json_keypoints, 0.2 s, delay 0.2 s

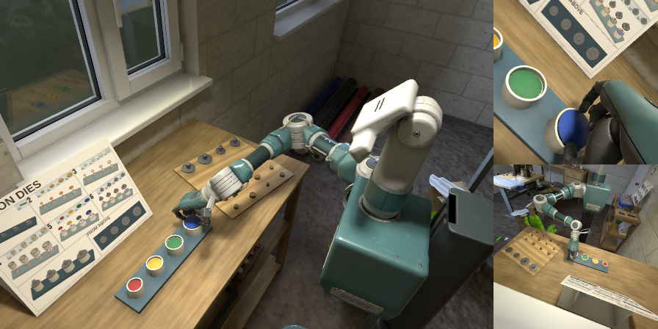R 531 -38 48, -1 1 -100, 99 16 -1, 29, tips 16 17 107, 16 77 107, 6 45 64, -10 42 58, -22 41 53. Base. Camera 118 525 889, 30 -70 -65, -90 -44 6
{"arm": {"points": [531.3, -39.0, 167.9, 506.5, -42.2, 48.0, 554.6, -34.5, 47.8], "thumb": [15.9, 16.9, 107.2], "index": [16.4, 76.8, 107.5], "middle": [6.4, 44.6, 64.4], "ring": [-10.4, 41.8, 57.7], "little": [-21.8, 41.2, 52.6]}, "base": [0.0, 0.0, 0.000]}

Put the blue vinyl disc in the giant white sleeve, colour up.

{"arm": {"points": [530.8, -38.8, 169.3, 504.2, -42.4, 49.6, 554.9, -34.2, 49.1], "thumb": [15.7, 14.5, 107.7], "index": [16.2, 78.4, 108.7], "middle": [6.4, 44.6, 64.3], "ring": [-10.5, 42.0, 57.5], "little": [-21.2, 40.4, 53.4]}}
